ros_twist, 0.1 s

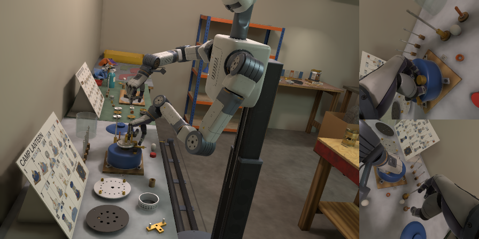R 443 -217 1063, 0 0 -100, 71 70 0, 27, tips 15 18 124, 15 77 126, 6 44 74, -10 40 66, -22 39 60. L 433 -42 914, 6 36 -93, -98 19 1, 18, tips 15 -24 124, 15 -70 125, 7 -43 74, -10 -40 66, -21 -39 59. Base. Camera 513 1326 1538, -19 -92 -33, -98 14 15

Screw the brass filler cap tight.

right_twist: {linear: {x: 0.000, y: 0.000, z: 0.000}, angular: {x: 0.00, y: 0.00, z: 0.00}}
right_gripper: {position: 0.028}
right_thumb: {thumb_x: 0.000, thumb_y: 0.000, thumb_z: 0.000}
right_index: {index_x: 0.000, index_y: 0.000, index_z: 0.000}
right_middle: {middle_x: 0.000, middle_y: 0.000, middle_z: 0.000}
right_ring: {ring_x: 0.000, ring_y: 0.000, ring_z: 0.000}
right_little: {little_x: 0.000, little_y: 0.000, little_z: 0.000}
left_twist: {linear: {x: 0.000, y: 0.000, z: 0.000}, angular: {x: 0.00, y: 0.00, z: 0.00}}
left_gripper: {position: 0.013}
left_thumb: {thumb_x: 0.003, thumb_y: -0.051, thumb_z: 0.005}
left_index: {index_x: 0.001, index_y: 0.048, index_z: 0.001}
left_middle: {middle_x: 0.000, middle_y: 0.000, middle_z: 0.000}
left_ring: {ring_x: 0.000, ring_y: 0.000, ring_z: 0.000}
left_little: {little_x: 0.000, little_y: 0.000, little_z: 0.000}
cmd_vel: {linear: {x: 0.000, y: 0.000}, angular: {z: 0.00}}
